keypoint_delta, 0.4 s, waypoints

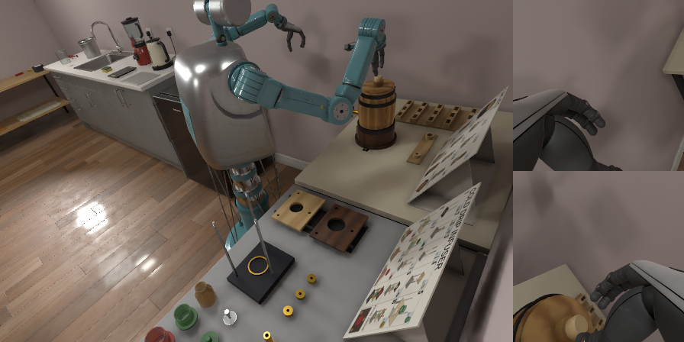R 378 487 1169, 12 99 7, 47 -12 87, 44, tips 15 17 124, 24 76 126, 6 76 126. L 116 495 1696, 0 100 1, -90 0 -43, 56, tips 15 -11 125, 24 -82 126, 6 -82 126. Base. Camera 1575, -13 60 79, 98 21 0

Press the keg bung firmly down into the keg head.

R502500498502500504498500496t500501500i500499500m500499500 L499501501498499496506499500t500500500i500500500m500500500 B500500500
